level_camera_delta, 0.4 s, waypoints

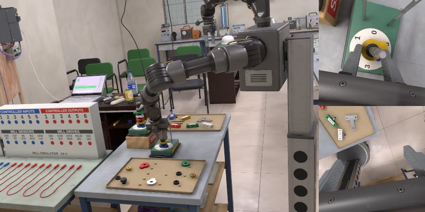R 297 258 2227, 0 100 0, 46 0 89, 110. L -65 653 1691, 14 90 42, 95 0 -31, 36. Base. Camera 746, -3 27 96, 99 12 0

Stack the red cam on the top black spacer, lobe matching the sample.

R500500500 L461500442500500500511 B500500500
